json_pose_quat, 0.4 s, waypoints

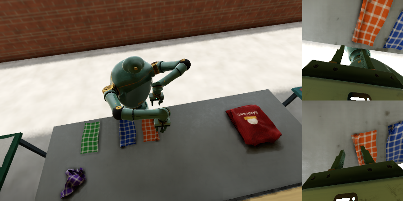R 592 -93 950, -3 -8 -100, -49 -87 9, 49. L 384 25 953, -3 -6 -100, -48 -87 7, 49. Base. Camera 985 -432 1955, -51 35 -78, 61 79 -4
{"right": {"position": [0.592, -0.093, 0.950], "rotation": [0.044, 0.967, -0.252, -0.002], "gripper": 0.049}, "left": {"position": [0.384, 0.025, 0.953], "rotation": [0.036, 0.967, -0.251, -0.008], "gripper": 0.049}, "base": [0.000, 0.000, 0.000]}

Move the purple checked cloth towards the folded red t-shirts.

{"right": {"position": [0.591, -0.094, 0.958], "rotation": [0.040, 0.967, -0.252, -0.003]}, "left": {"position": [0.382, 0.024, 0.961], "rotation": [0.034, 0.967, -0.252, -0.008]}}
